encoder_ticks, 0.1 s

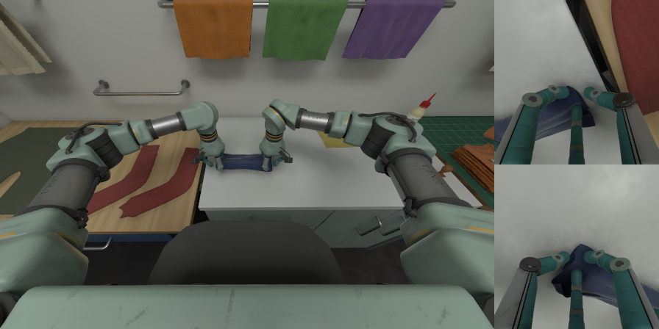R joints 80 23 -92 89 -131 102 124, 526 -93 437, 0 -1 -100, -1 100 -1, 26, tips 0 -21 147, 18 11 147, -18 10 147. L joints 75 28 -84 91 111 -107 7, 524 126 437, 0 -2 -100, -2 100 -2, 27, tips 0 21 146, 19 -11 147, -18 -10 146. Torso joints 347. Base. Head 0 52. Camera 102 0 973, 62 0 -79, 0 -100 0
2959,2312,1004,3060,555,3204,3459,26,0,-21,147,18,11,147,-18,10,147,2906,2369,1087,3084,3316,836,2133,27,0,21,146,19,-11,147,-18,-10,146,347,0,0,2048,2046,2636

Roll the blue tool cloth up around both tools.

2957,2308,1003,3058,555,3205,3461,17,0,-16,147,13,8,147,-14,8,147,2906,2366,1086,3082,3316,836,2134,19,0,17,146,14,-8,147,-14,-8,146,347,0,0,2048,2046,2636
